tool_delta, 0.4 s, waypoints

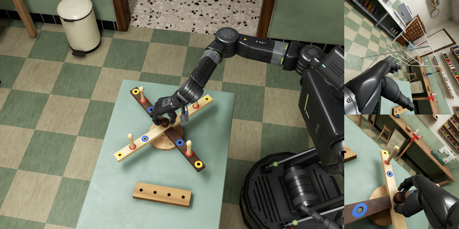R -80 1351 849, 0 100 1, -100 0 8, 38, tips 16 19 125, 25 73 126, 5 72 126, -10 41 57, -22 41 51. L 309 1086 326, -95 6 32, 28 -34 90, 96, tips 15 12 123, 21 -106 124, 4 -106 125, -13 -107 122, -28 -104 102. Base. Camera 1464, -3 84 55, 100 4 0

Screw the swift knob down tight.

R499500500500501408502t499500500i499502500m500503500r500499506l501498506 L500500500500500500500 B500500500
